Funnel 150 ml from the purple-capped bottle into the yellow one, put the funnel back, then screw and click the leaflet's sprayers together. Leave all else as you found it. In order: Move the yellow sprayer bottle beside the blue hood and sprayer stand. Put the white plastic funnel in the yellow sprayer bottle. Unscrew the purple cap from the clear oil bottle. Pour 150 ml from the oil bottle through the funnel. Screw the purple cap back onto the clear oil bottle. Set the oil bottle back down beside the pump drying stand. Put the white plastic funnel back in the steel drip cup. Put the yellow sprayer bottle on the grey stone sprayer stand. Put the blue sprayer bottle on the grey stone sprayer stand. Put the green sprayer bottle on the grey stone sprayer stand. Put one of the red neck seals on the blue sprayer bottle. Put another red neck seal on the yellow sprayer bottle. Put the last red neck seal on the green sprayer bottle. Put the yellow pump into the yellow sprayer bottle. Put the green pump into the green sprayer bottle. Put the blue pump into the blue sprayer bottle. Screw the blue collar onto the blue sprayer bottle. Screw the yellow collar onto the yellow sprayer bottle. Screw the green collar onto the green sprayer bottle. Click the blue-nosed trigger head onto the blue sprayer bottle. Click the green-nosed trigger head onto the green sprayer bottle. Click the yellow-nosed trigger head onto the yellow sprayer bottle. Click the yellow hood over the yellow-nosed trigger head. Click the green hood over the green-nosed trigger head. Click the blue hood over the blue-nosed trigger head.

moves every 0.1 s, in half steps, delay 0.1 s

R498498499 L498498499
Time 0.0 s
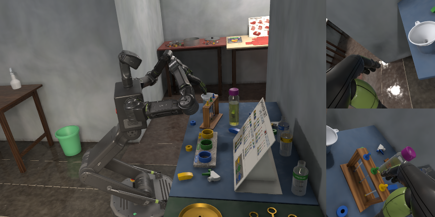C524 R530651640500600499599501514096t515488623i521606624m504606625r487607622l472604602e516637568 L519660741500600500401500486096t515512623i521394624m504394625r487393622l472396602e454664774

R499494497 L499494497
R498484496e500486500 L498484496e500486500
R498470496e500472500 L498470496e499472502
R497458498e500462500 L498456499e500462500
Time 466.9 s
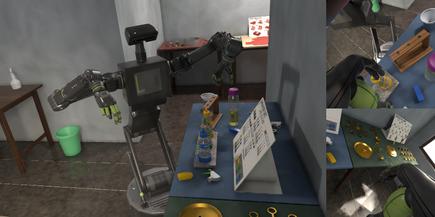C524 R429628528506599492557490418073t515503625i524591625m507591625r490540566l478539560e348617576 L570623598523597499585479451052t515486624i524420626m507420625r490460566l479461559e576578655

L538484497492442483500e508508520
L544486496492440487500
L552492495492442490500
L559494495491442492500
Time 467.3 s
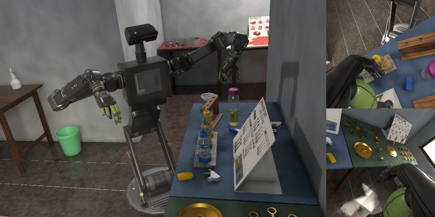C524 R429628528506599492557490418073t515503625i524591625m507591625r490540566l478539560e348617576 L579620597533594506594467494052t515486624i524420626m507420625r490460566l479461559e577579660

L564496495492440494500e510518510
L564498495492440497500
L565498494492440497500
L565498494492442494500
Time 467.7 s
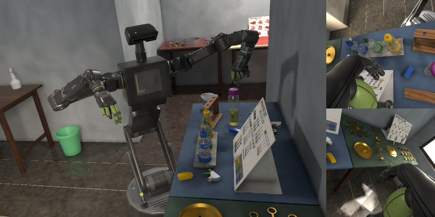C524 R429628528506599492557490418073t515503625i524591625m507591625r490540566l478539560e348617576 L593619596531594517586465537052t515486624i524420626m507420625r490460566l479461559e579582662

L565498494492442494500
L564498495491440496500
L564504495491440496500e508520498
L563518497491440496500e511528505
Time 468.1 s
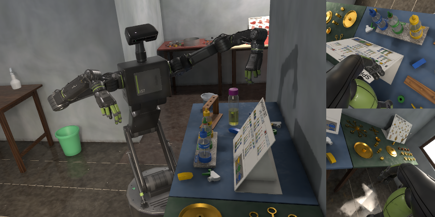C524 R429628528506599492557490418073t515503625i524591625m507591625r490540566l478539560e348617576 L607619595524594524560466573052t515486624i524420626m507420625r490460566l479461559e580584662

L556546497488442499500
L548570497486442500500
L543596498483442500500
L537612499481444499500
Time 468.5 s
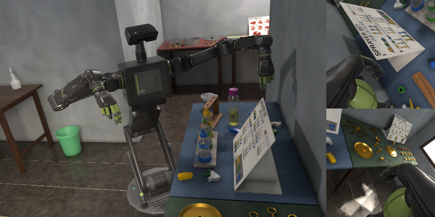C524 R430628528506599492557490418073t515503625i524591625m507591625r490540566l478539560e348617576 L619632594513596524521473594052t515486624i524420626m507420625r490460566l479461559e583591665

L534618499480444501500
L533618498478442500500e512560540
L533618498478444500500
L533618498480444501500
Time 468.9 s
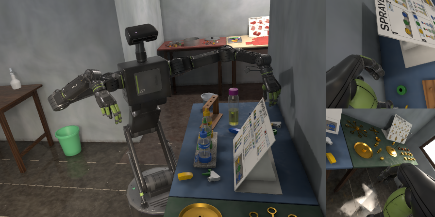C524 R430628529506599492557490418073t515503625i524591625m507591625r490540566l478539560e348617576 L627657593503599514479487597052t515486624i524420626m507420625r490460566l479461559e586603674

L530610499480446501500
L526600498483452500500
L516574499486466500500
L508546498491480499500e502518494
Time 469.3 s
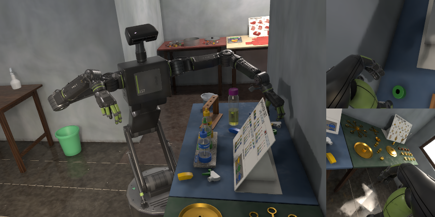C524 R430628528506599492557490418073t515503625i524591625m507591625r490540566l478539560e348617576 L634680592499600503444497583052t515486624i524420626m507420625r490460566l479461559e587610676

L503522499496490499500e501512496
Le500506500
hold
hold
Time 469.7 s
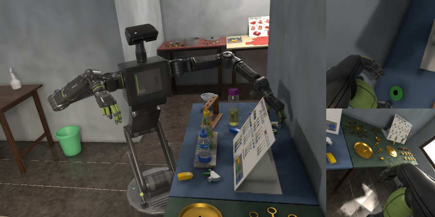C524 R430628528506599492557490418073t515503625i524591625m507591625r490540566l478539560e348617576 L635685592499600499438500579052t515486624i524420626m507420625r490460566l479461559e587613675

L497508501
L497522501
L497538501501498498500
L497548501
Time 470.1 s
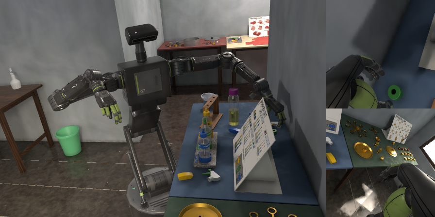C524 R430628528506599492557490418073t515503625i524591625m507591625r490540566l478539560e348617576 L635688591499600500438500579052t515486624i524420626m507420625r490460566l479461559e587614674

L499550502500500500500
L499546502
L499532502
L499518502
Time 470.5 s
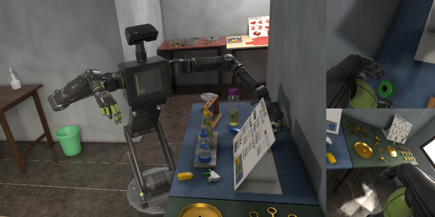C524 R430628528506600492557490418073t515503625i524591625m507591625r490540566l478539560e348617576 L635699592499600500438499578052t515486624i524420626m507420625r490460566l479461559e587617670

L497506501
hold
hold
hold
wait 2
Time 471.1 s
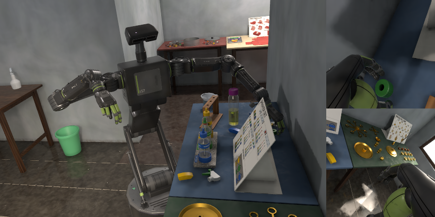C524 R430628528506599492557490418073t515503625i524591625m507591625r490540566l478539560e348617576 L635701591499600500438499578052t515486624i524420626m507420625r490460566l479461559e587618669

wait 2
Rt500499500i500501500m500501500 Lt500488500i500512500m500512500
hold
L499496502t500489500i500513500m500512500
Lt500497500
Lt500497499i500502499m500503499r500500499
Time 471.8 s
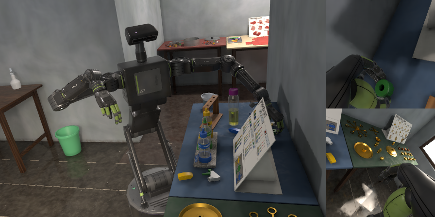C524 R430628528506599492557490418074t515502625i524591625m507591625r490540566l478539560e348617576 L635701591499600500438499578031t515477624i524431626m507430626r490460566l479461559e587618669

Lt501487497i499504498m499505497r500500497l500500498
Lt502478494i498507497m499509496
Lt502478494i498509498m499510496r500500497l501500497
R508504506502502497500 Lt502478494i499511498m500512496r500500497
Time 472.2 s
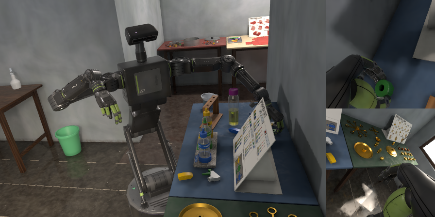C524 R430628528506600492557490418074t515502625i524591625m507591625r490540566l478539560e348617576 L635701592499600500438499578029t515476624i524433625m506432625r490460564l479461558e587618669

R528514512505504489500 Li499511497r500500497l501499498
R553526522509506480500 L497494501t501479494r500500497l501499498
R577538529513508470500 L497486501r500500497l500500498
R593548537515510464500 L497470501l500500498
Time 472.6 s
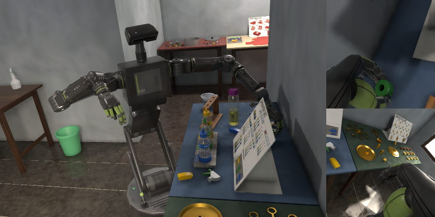C524 R436631531514599496554489416074t515502625i524591625m507591625r490540566l478539560e349618575 L635701592499600500438499578028t515476624i524433625m506432625r490460561l479460555e587618669

R601552540516510462500 L494448501r500499497l500500498
R601552540516510462500 L487422501500498500500
R601554540517512461500 L478398500500496500500l500499498
R600556542518512459500 L472382495500496500500
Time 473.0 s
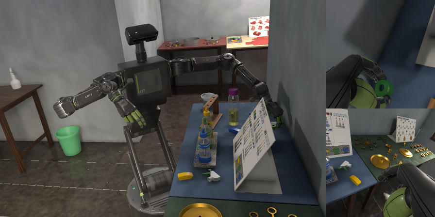C524 R459642540539592506544487411074t515502625i524591625m507591625r490540566l478539560e356627570 L634691591499600500438499578028t515476624i524433625m506432625r490459558l479460553e587615674

R600556542517512461500e558574482 L467374495500496500500r500499499
R601556540517512461500e567582488 L465372495502496501500
R601556540517512461500 L465374495502496501500
R601558540519512462500 L463374494500496500500r500499499l500499500
